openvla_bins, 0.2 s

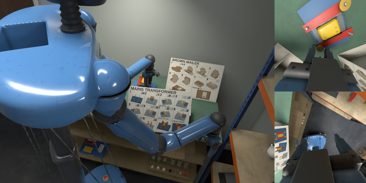R 372 303 1064, -4 76 65, 38 62 -69, 94. L 84 -66 1564, -4 76 65, 80 -37 48, 33. Base. Camera 1936, 4 -76 -65

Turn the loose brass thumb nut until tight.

128 128 128 128 128 128 255 127 128 128 131 64 74 89 128 128 128
